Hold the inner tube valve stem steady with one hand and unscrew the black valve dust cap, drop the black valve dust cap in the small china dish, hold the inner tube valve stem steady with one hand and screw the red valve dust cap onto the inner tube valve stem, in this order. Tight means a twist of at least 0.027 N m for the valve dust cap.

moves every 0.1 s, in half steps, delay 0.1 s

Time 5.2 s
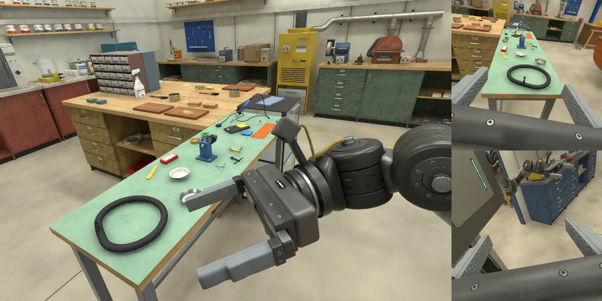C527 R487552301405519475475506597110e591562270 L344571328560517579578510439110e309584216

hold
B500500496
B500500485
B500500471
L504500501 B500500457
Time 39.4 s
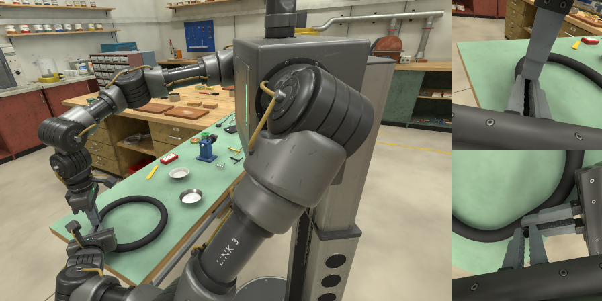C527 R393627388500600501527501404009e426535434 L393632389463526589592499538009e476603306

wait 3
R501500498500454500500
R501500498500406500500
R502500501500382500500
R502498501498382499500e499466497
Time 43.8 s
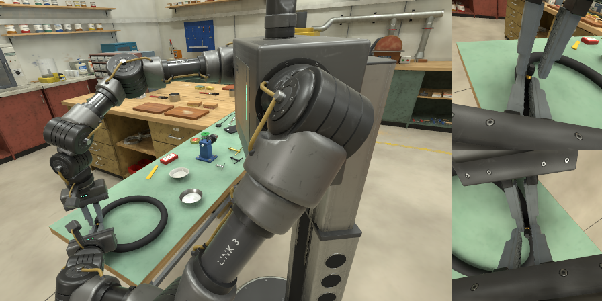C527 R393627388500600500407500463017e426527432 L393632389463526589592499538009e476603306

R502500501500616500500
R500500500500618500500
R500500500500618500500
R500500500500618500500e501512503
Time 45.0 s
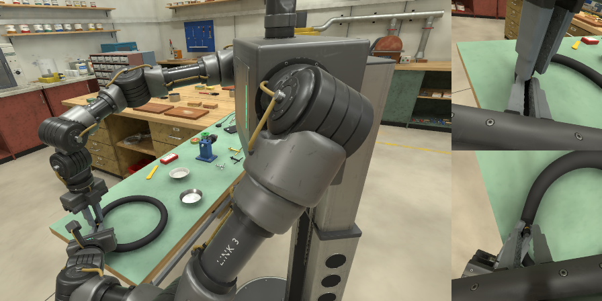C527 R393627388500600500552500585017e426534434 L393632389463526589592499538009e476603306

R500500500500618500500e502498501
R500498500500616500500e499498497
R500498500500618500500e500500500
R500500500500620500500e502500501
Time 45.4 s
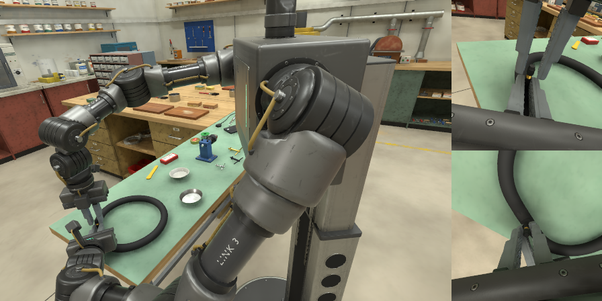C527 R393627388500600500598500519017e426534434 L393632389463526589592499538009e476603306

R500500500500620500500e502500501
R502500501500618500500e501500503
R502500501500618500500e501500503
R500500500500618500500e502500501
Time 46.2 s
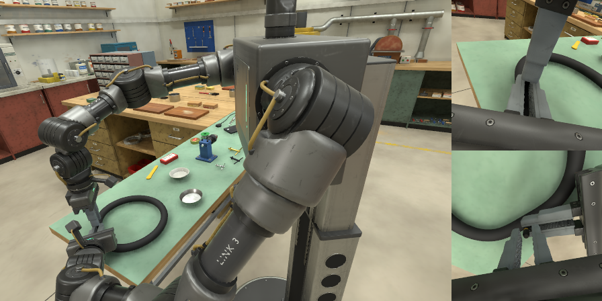C527 R393627388500600500528500404017e426535434 L393632389463526589592499538009e476603306

R500500500500500500483
hold
hold
hold
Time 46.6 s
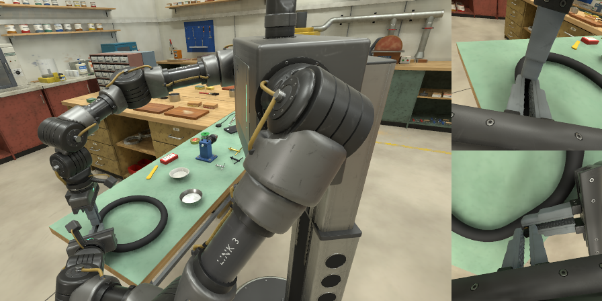C527 R393627388500600500527500404009e426535434 L393632389463526589592499538009e476603306

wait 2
R503498499500452500500
R503498499500406500500
R503500499500384500500
R500500500500384500500e500470494
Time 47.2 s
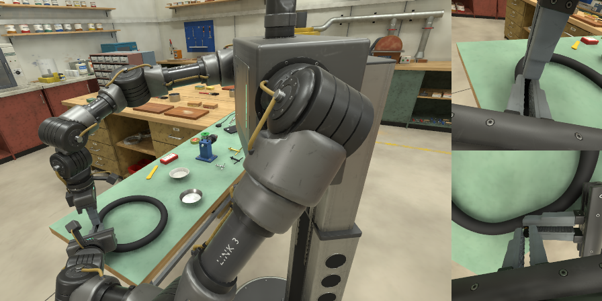C527 R393627388500600500556501417009e426534434 L393632389463526589592500538009e476603306

R500500500500382500500
R500498500500382500500
R502498501500382500500
R502500501500382500500e500482494
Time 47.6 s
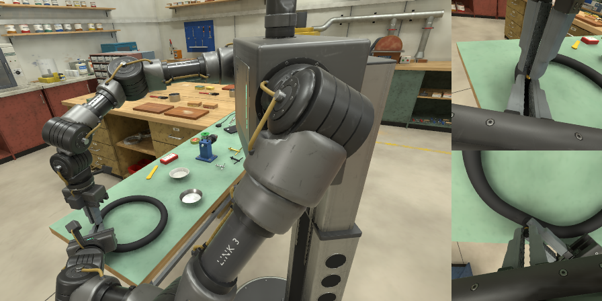C527 R393627388500600500599500486009e426528432 L393632389463526589592500538009e476603306

R500500500500382500500e501496498
R500500500500382500500e500500500
R500500500500382500500e499502502
R500498500500382500500e499500502
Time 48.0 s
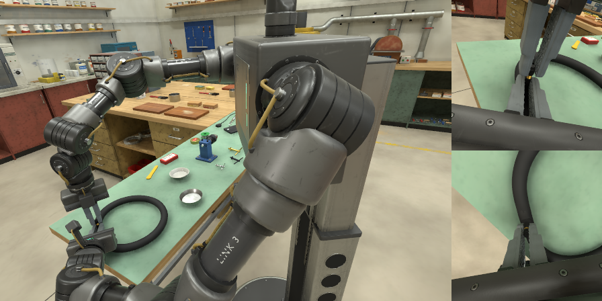C527 R393627388500600500577500564009e426526431 L393632389463526589592500538009e476602306

R500500500500382500500e500500500
R502500501500380500500e502498501
R502500501500382500500e499500502
R500500500500382500500e498498499
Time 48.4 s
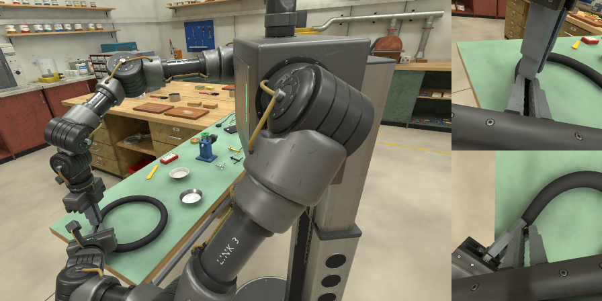C527 R393627388500600500505500600009e426526431 L393632389463526589592499538009e476602306

R500500500500382500500e499502502
R500498500500382500500e501502503
R500500500500380500500e499502502
R500500500500380500500e498498499
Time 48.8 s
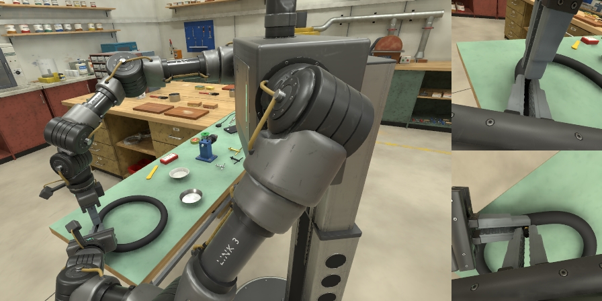C527 R393626388500600500429500571009e426526431 L393632389463526589592500538009e476603306

R500500500500382500500e498498499
R502498501500382500500e500496500
R502500501500382500500e500502500 Le501502498
R500500500500382500500e499502502
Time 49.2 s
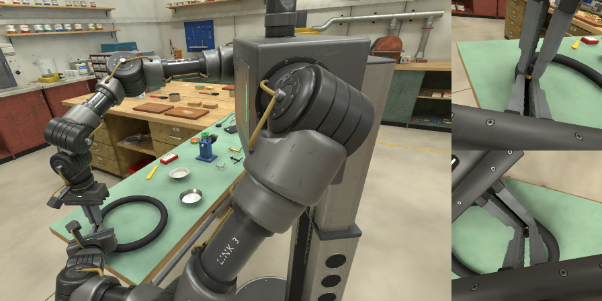C527 R393626388500600500400500494009e426525431 L393632389463526589592500538009e476602306

R503502499501382498500
R501498498501390498500
R501500498500428500500
R502498501500470500500
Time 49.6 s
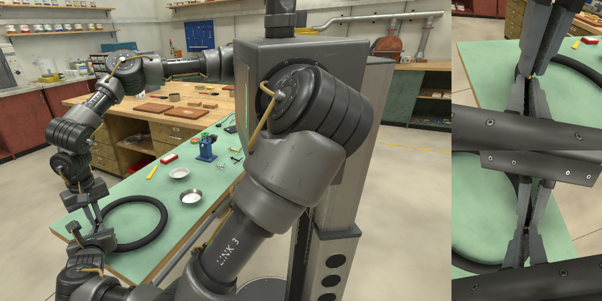C527 R393627388500600500436500424009e427524430 L393632389463526589592499538009e476603306

R502500501
hold
hold
R500500500500500500515
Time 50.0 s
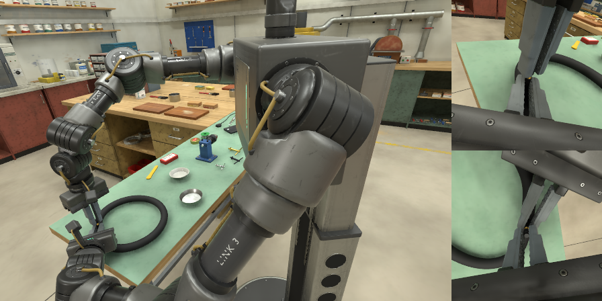C527 R393626388500600500446500416009e427523430 L393632389463526589592499538009e476603306

R503498499500500500508
hold
R500500500
R497500501500526500500
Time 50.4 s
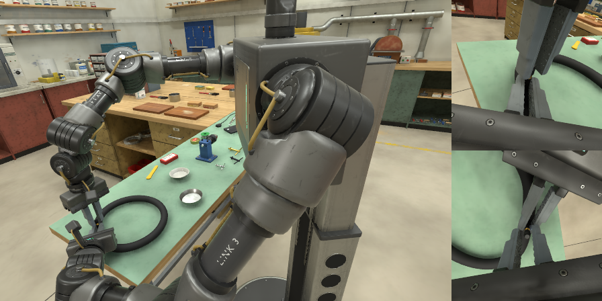C527 R393626388500600500446500416017e427522430 L393632389463526589592499538009e476603306

R500500500500570500500
R500500500500602500500
R500500500500614500500
R502500501500618500500
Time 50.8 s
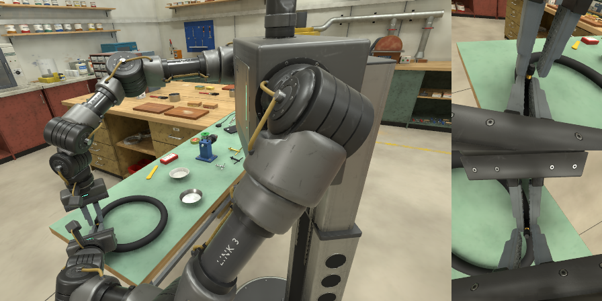C527 R393626388500600500412500453017e427525431 L393632389463526589592499538009e476603306

R499500502500618500500
R500500500500618500500
R500500500500618500500
R500500500500618500500
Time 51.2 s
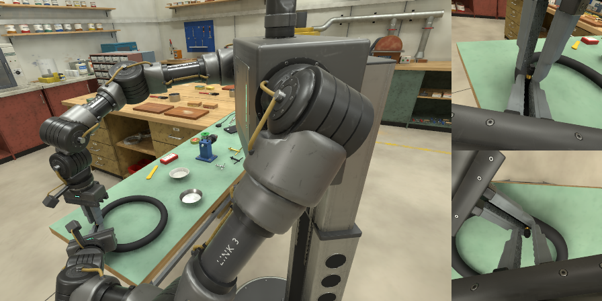C527 R393626388500600500406500534017e426531433 L393632389463526589592499538009e476603306

R500500500500618500500e502510505
R500500500500618500500e500502500
R502500501502618501500e501500498
R503500499500620500500e501498503
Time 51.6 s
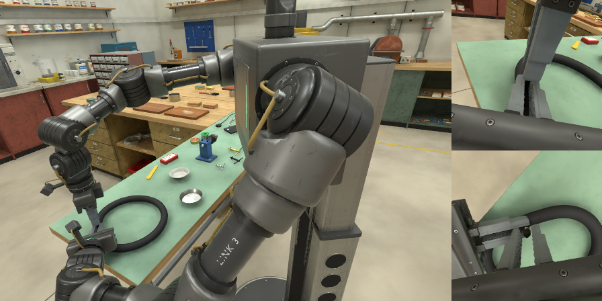C527 R393626388500600500462500592017e426534434 L393632389463526589592499538009e476603306

R500500500500620500500e500498500
R499498502500618500500e498498499
R500500500500618500500e499500497
R500498500500618500500e501498503
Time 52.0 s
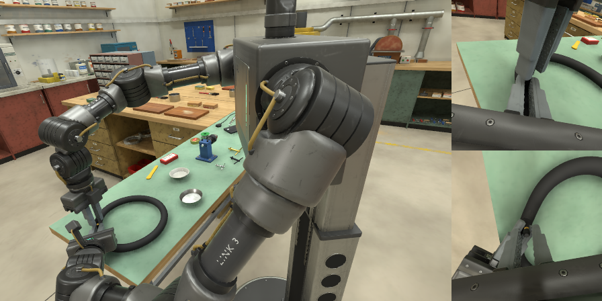C527 R393626388500600500543500590017e426534434 L393632389463526589592499538009e476603306

R501500498500618500500e501498498
R503500499500618500500e500500500
R502500501500618500500e498502499
R500500500500620500500e502500501
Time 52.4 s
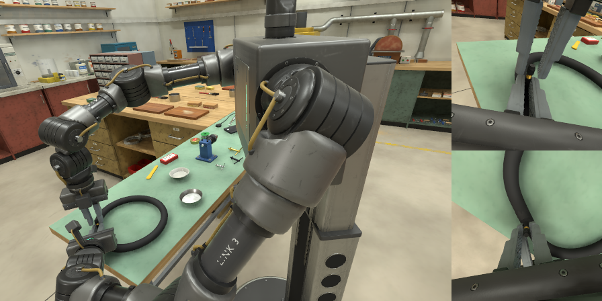C527 R393626388500600500596500528017e426534434 L393632389463526589592499538009e476603306

R500500500500618500500e502500501
R500500500500618500500e502502501
R500500500500618500500e502500501
R500498500500618500500e502498501
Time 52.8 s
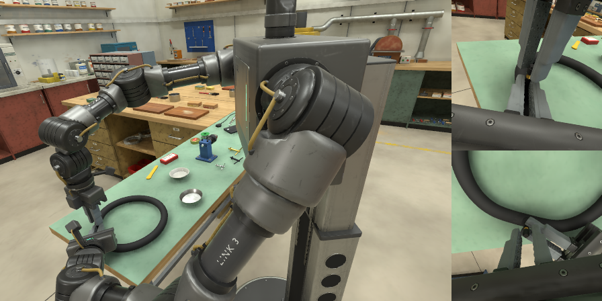C527 R393626388500600500585500447017e426534434 L393632389463526589592499538009e476603306

R502498501500618500500e498506499
R502500501500594500500
R502502501500550500500
hold
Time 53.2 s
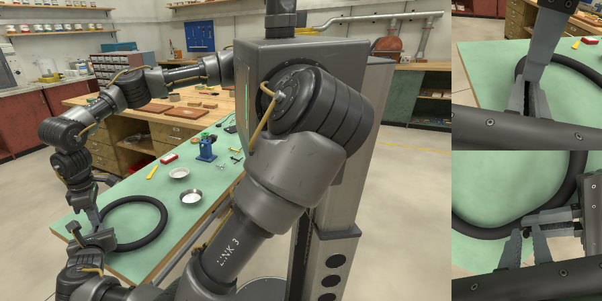C527 R393627388500600500528500404017e426536434 L393632389463526589592499538009e476603306

R500498500
R500498500500498500483
hold
hold
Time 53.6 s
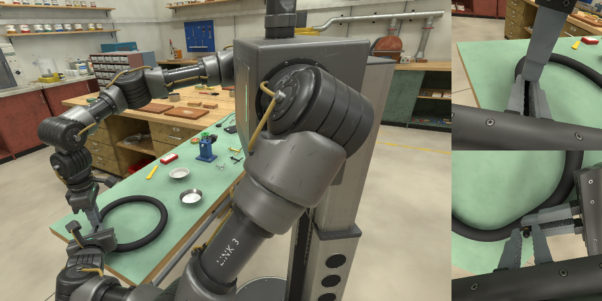C527 R393626388500600500528500404017e426536434 L393632389463526589592499538009e476603306

hold
R500500500
hold
hold
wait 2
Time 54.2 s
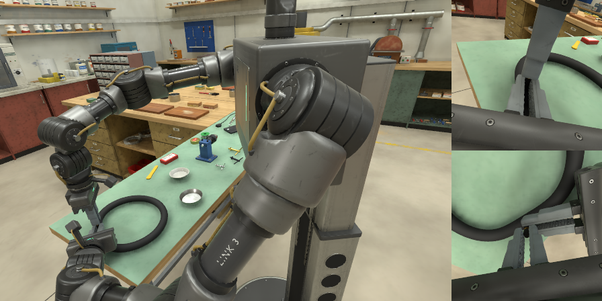C527 R393626388500600500528500404009e426536434 L393632389463526589592499538009e476603306

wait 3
R500500500500454500500
R500500500500408500500e500472496
R500500500500384500500
R500500500500382500500
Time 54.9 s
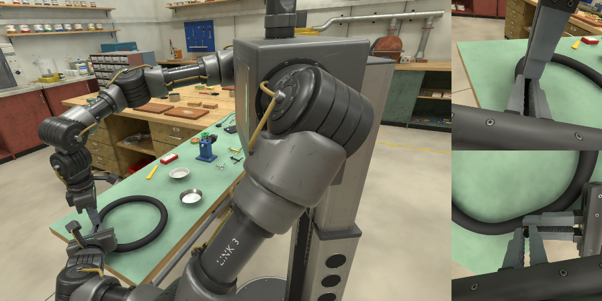C527 R393626388500600500556500417009e426534434 L393632389463526589592500538009e476603306

R500500500500384500500
R500500500500382500500
R500500500500382500500
R501500498500382500500
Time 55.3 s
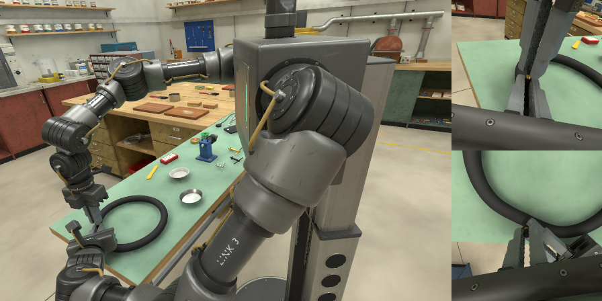C527 R393626388500600500600500495009e426527432 L393632389463526589592500538009e476603306

R501500498500382500500e500490494
R501500498500382500500e498500499
R502500501500382500500e498502504
R500500500498382499500e496504505
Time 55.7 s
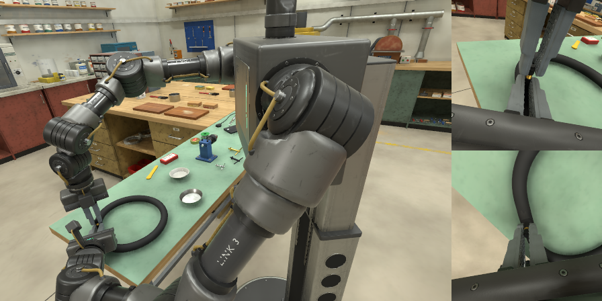C527 R393626388500600501577500564009e427526431 L393632389463526589592500538009e476603306

R500500500498380499500e497500503
R500500500500382500500e497500501
R502500501500382500500e499498502 Le500500500
R503500499500380500500e499500502
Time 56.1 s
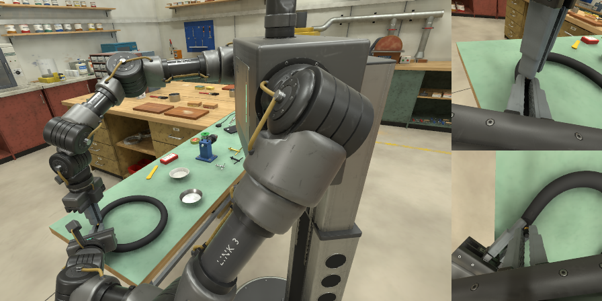C527 R393626388500600501505499600009e427526431 L393632389463526589592500538009e476603306

R500500500498382499500e497498503
R502500501498382499500e498500506
R500500500500382500500e499502502
R500500500500382500500e501504503
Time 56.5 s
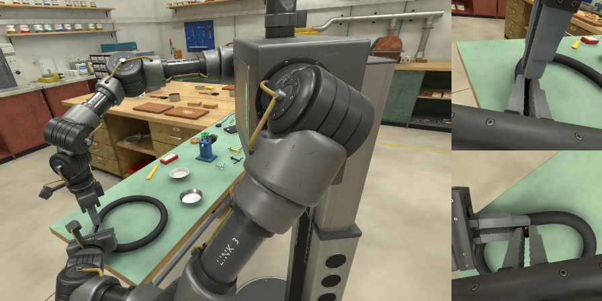C527 R393626388500600500429500570009e426525431 L393632389463526589593500538009e476602306

R500500500500380500500e499498502
R500500500500382500500e497498501
R502500501500382500500e498502504
R502500501501382498500
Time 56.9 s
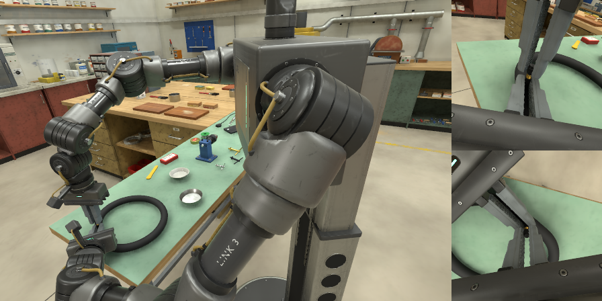C527 R393626388499600500400499494009e426525431 L393632389463526589592500538009e476603306

R500500500501380498500
R500500500500390500500
R500500500500428500500
R502500501500470500500
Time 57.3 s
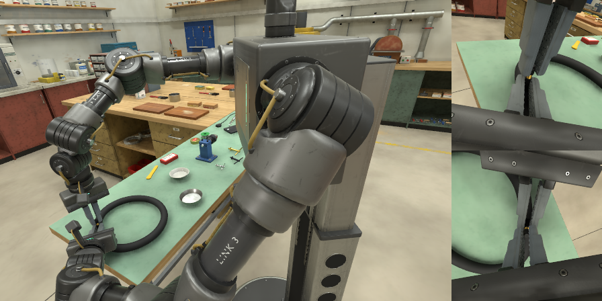C527 R393626388500600500436500423009e427522429 L393632389463526589592499538009e476602306

hold
hold
hold
R500500500500500500514
R500500500500500500508
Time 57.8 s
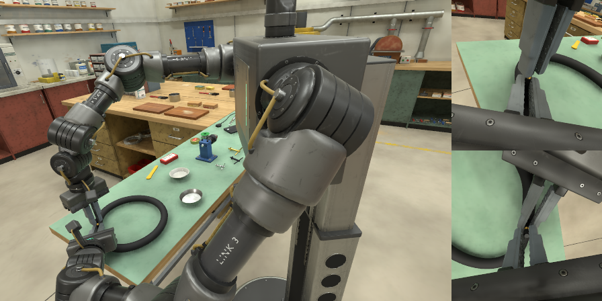C527 R393626388499600500446500416009e427521429 L393632389463526589592499538009e476602306

hold
hold
R500498500500526500500
R500498500500570500500
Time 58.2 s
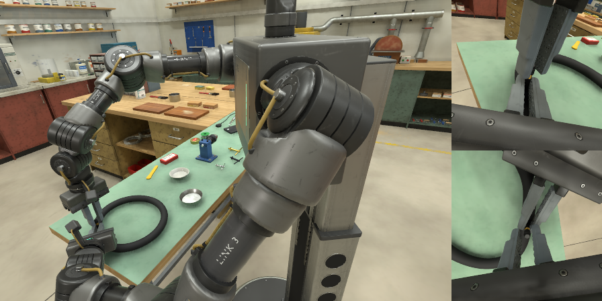C527 R393626388499600500445500416017e427521429 L393632389463526589592499538009e476602306

R500500500500604500500
R502502501500616500500
R500500500500618500500
R500500500500616500500
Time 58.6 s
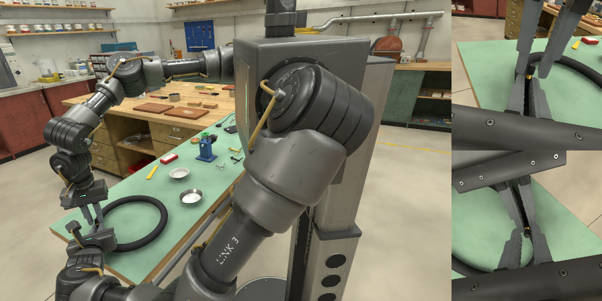C527 R393626388500600500404500473017e426526431 L393632389463526589592499538009e476602306

R500500500500618500500
R500500500500618500500
R500500500500618500500
R500500500499618502500
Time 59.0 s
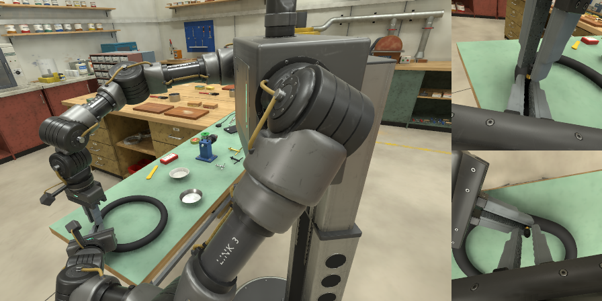C527 R393626388500600500421500561017e426533434 L393632389463526589592499538009e476602306

R502500501500618500500e498512504
R502500501500618500500e498502499
R501498498500616500500e502494501
R500500500500618500500e500498500
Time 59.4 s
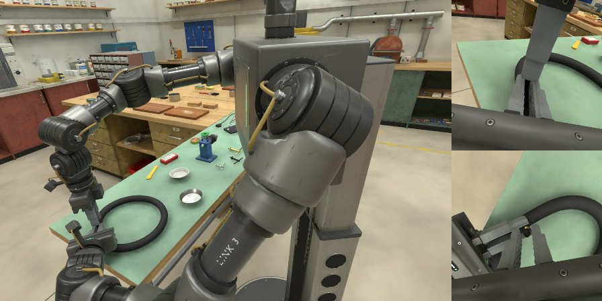C527 R393626388500600500493500600017e426535434 L393632389463526589592499538009e476603306

R500500500500618500500e499500497
R500500500500618500500e499502497
R500500500500618500500e499500497
R502500501500618500500e498496499
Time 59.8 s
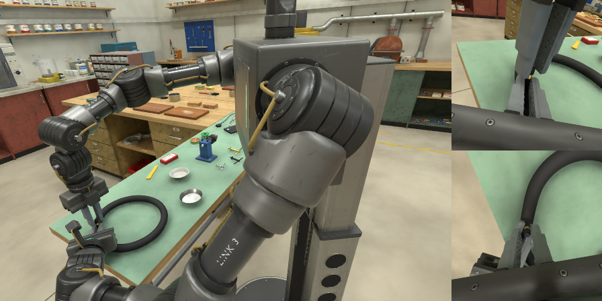C527 R393626388500600500561500579017e426535434 L393632389463526589592499538009e476603306

R502500501500618500500e500494500
R500498500500620500500e499502497
R500498500500618500500e502502501
R502500501500620500500e500498500
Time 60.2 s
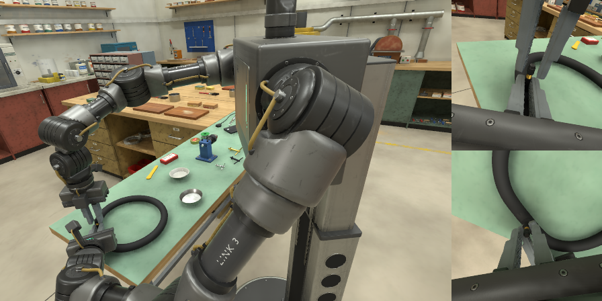C527 R393626388500600500600500508017e426534434 L393632389463526589592499538009e476603306

R500500500500618500500e502498501
R500500500500618500500e502502501
R501500498500618500500e503500499
R500500500500620500500e502502501
